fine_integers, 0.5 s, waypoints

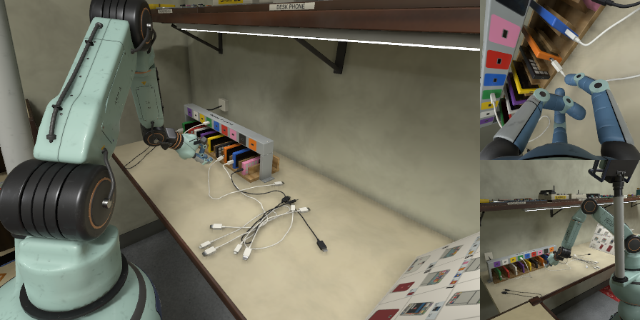R 452 373 69, 79 6 -60, -60 -6 -80, 26, tips 0 29 102, 15 9 146, -15 8 146. Base. Camera -15 -441 536, 54 70 -46, 80 -60 1
45184,37270,6875,-17323,15869,-7998,2594,0,2874,10207,1493,877,14647,-1474,817,14633,0,0,0

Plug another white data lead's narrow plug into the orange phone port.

48770,37607,5423,-14575,18387,-9777,2593,0,2870,10208,1478,886,14649,-1504,825,14645,20,-2,-5
